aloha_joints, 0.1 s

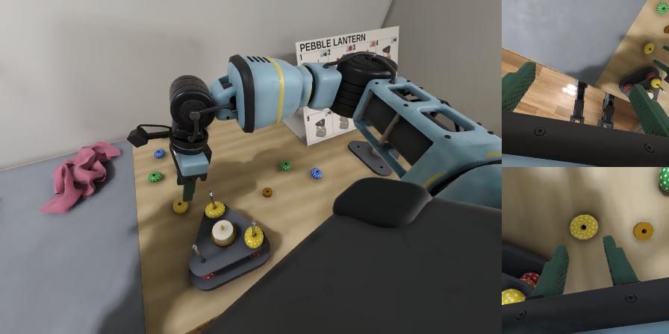R joints 122 37 -89 107 -87 73 -10, 505 -88 67, 5 30 -95, 99 -17 -1, 42. L joints 160 28 -90 73 -62 115 -129, 515 184 388, 0 0 -100, 0 -100 0, 110. Torso joints 313. Base. Head -38 48. Camera 205 -50 431, 53 -41 -75, -61 -79 0
[2.801, 0.489, -1.576, 1.276, -1.076, 2.006, -2.243, 1.00, 2.135, 0.649, -1.554, 1.874, -1.519, 1.277, -0.182, 0.38, 0.313, 0.000, 0.000, 0.000, -0.661, 0.841]

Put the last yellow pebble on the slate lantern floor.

[2.801, 0.488, -1.576, 1.276, -1.076, 2.006, -2.242, 1.00, 2.204, 0.511, -1.613, 1.795, -1.515, 1.452, -0.108, 0.50, 0.313, 0.000, 0.000, 0.000, -0.661, 0.841]
